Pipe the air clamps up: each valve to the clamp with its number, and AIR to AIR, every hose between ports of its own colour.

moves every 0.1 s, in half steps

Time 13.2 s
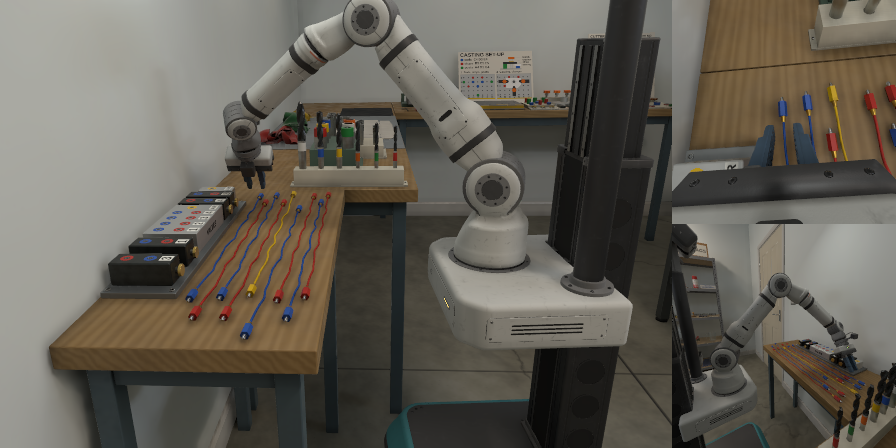C518 R447586592503581558600500495023e518488532

R500504504
R501518527
R502534552
R501546555
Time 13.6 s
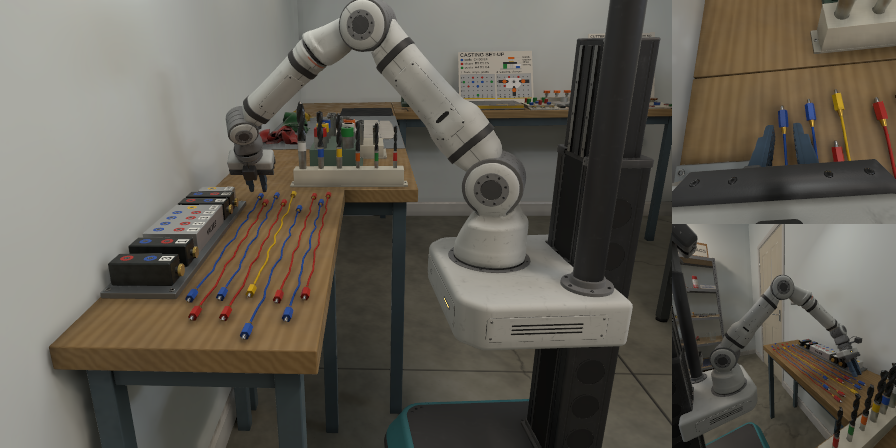C518 R447591599503581558600500495023e516490535

R502546540502500499500
R500538521
R501526511
R501512502
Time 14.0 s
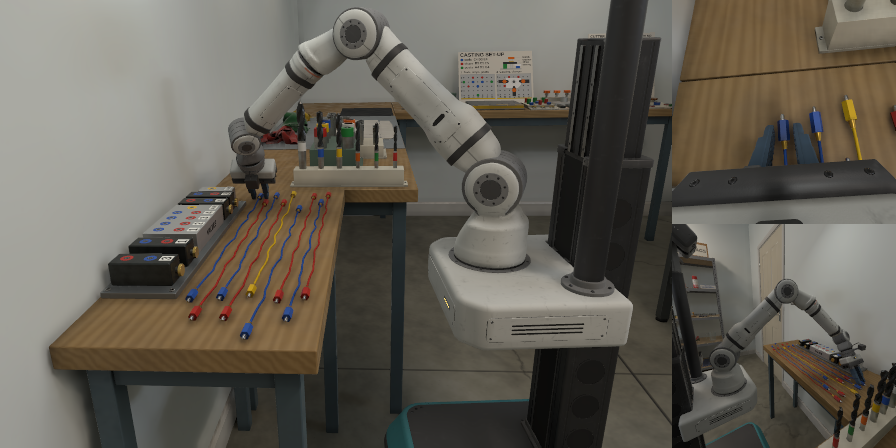C518 R447597602503581559600500495023e513494539

R501512502
hold
hold
R501512502498500501477
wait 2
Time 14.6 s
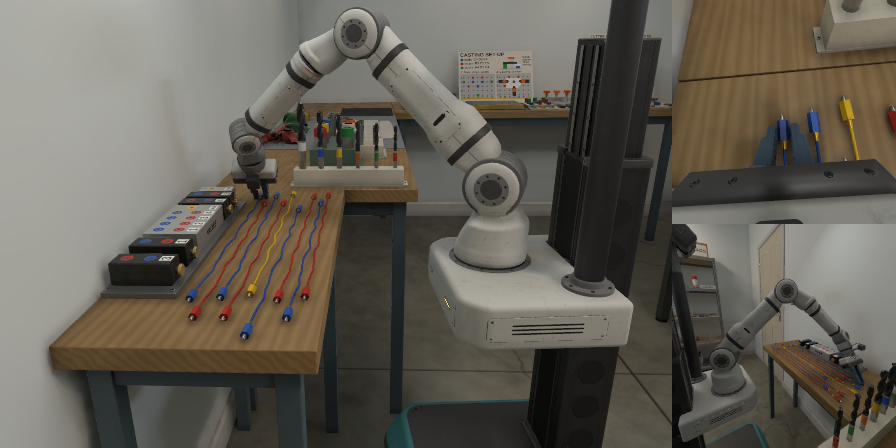C518 R448597602504581559600500495014e513494539

hold
hold
hold
R495496496498500501500
R495468487
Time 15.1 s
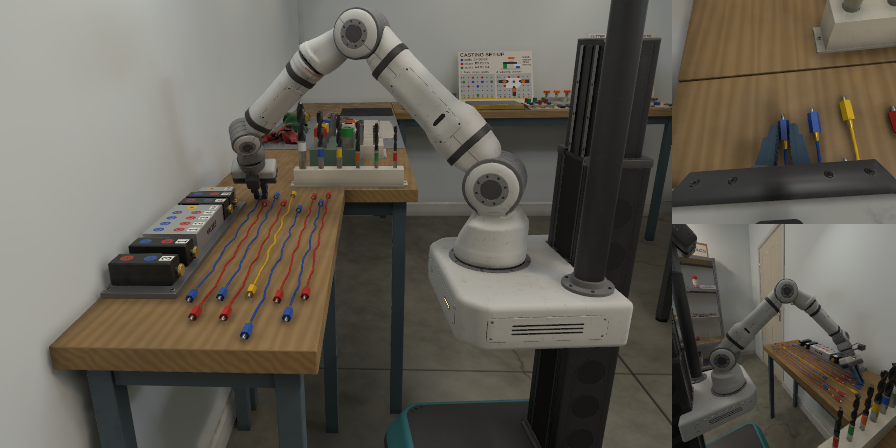C518 R447597602504581559600500495013e513494539

R496432477487504505500
R500406468466512513500
R498406464451516519500
R495416459445518520500
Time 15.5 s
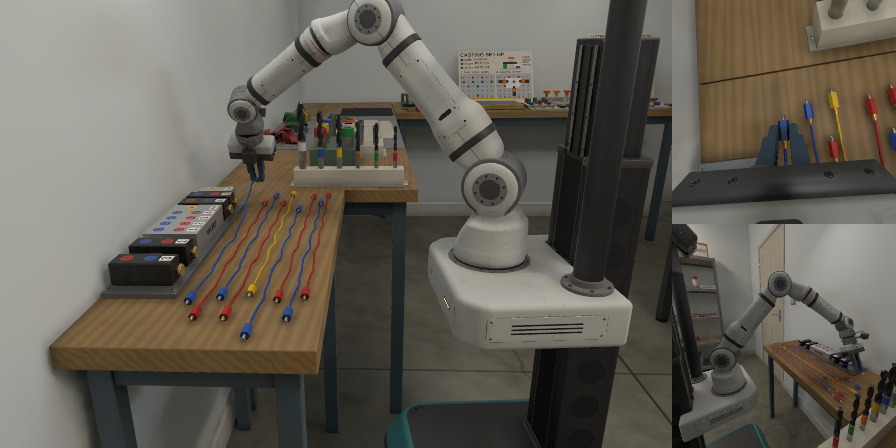C518 R447581596500591542599506487013e521487537

R496428452445518520500
R493438447443516521500
R494448441444516523500
R491456436443518521500
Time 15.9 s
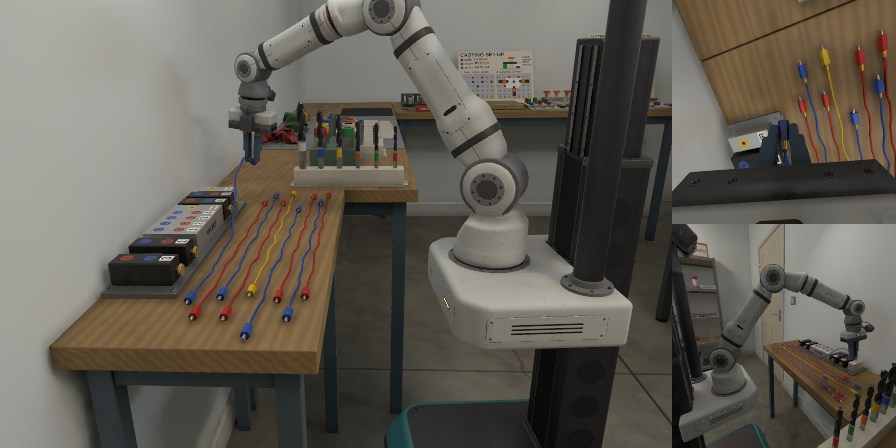C518 R445568586489599505595512472013e528483539

R491462432443518521500
R490468430443518521500
R491474427445518520500
R487476425445518520500
